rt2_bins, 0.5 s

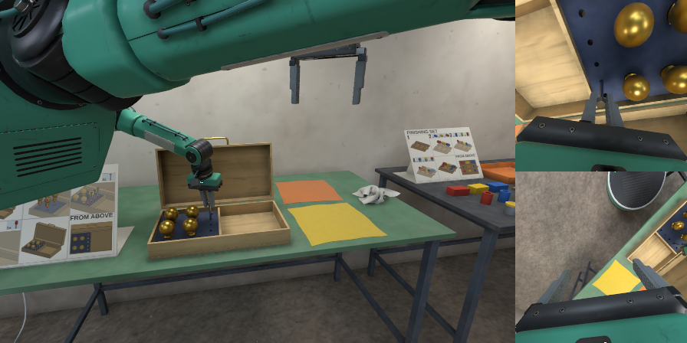R 406 -435 477, 0 0 -100, 0 100 0, 110. L 540 5 102, 21 6 -98, -27 96 1, 16. Base. Camera -116 -583 494, 82 48 -30, 50 -87 -2

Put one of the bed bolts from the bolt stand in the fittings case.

0 128 128 128 128 128 128 0 127 128 125 128 128 128 232 128 128 128
